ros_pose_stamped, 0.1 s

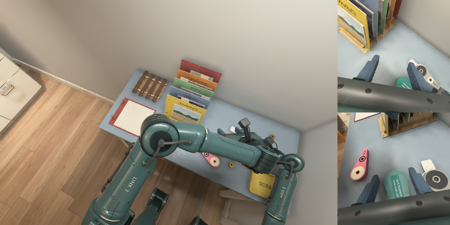R 546 -26 839, -4 81 -58, 100 4 0, 64. L 543 45 940, 49 43 -76, 62 -79 -5, 62. Base. Camera 234 143 1567, 36 21 -91, 54 -84 2
right_pose: {position: {x: 0.5457, y: -0.0260, z: 0.8392}, orientation: {x: -0.614, y: -0.642, z: -0.317, w: 0.332}}
right_gripper: {position: 0.0637}
left_pose: {position: {x: 0.5431, y: 0.0451, z: 0.9396}, orientation: {x: -0.890, y: -0.299, z: -0.318, w: 0.133}}
left_gripper: {position: 0.0619}
base: {forward: 0.0000, left: 0.0000, turn_left: 0.000}

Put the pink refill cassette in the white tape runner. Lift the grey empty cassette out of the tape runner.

right_pose: {position: {x: 0.5522, y: -0.0265, z: 0.8472}, orientation: {x: -0.620, y: -0.637, z: -0.319, w: 0.329}}
left_pose: {position: {x: 0.5274, y: 0.0409, z: 0.9270}, orientation: {x: -0.871, y: -0.370, z: -0.287, w: 0.148}}
base: {forward: 0.0000, left: 0.0001, turn_left: 0.000}
